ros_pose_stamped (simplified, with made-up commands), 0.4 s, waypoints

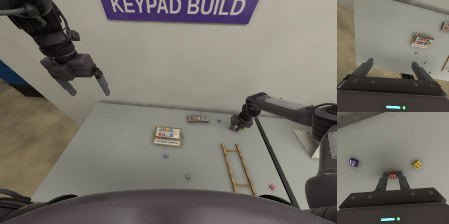R 525 -457 12, 0 0 -100, -29 -96 0, 30. L 431 274 432, 0 0 -100, 0 -100 0, 110. Base. Head 0 51. Camera 132 -1 695, 62 0 -78, 0 -100 0
right_pose: {position: {x: 0.5250, y: -0.4570, z: 0.0121}, orientation: {x: -0.989, y: 0.147, z: 0.001, w: 0.001}}
right_gripper: {position: 0.0302}
left_pose: {position: {x: 0.4315, y: 0.2740, z: 0.4317}, orientation: {x: 1.000, y: 0.000, z: -0.001, w: 0.000}}
left_gripper: {position: 0.1100}
base: {forward: 0.0000, left: 0.0000, turn_left: 0.000}
head: {pan: 0.001, tilt: 0.896}

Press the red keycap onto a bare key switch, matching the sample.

right_pose: {position: {x: 0.5252, y: -0.4560, z: 0.0118}, orientation: {x: -0.989, y: 0.146, z: 0.001, w: 0.002}}
right_gripper: {position: 0.0002}
left_pose: {position: {x: 0.4318, y: 0.2740, z: 0.4317}, orientation: {x: 1.000, y: 0.000, z: -0.001, w: 0.001}}
base: {forward: 0.0000, left: 0.0002, turn_left: 0.000}
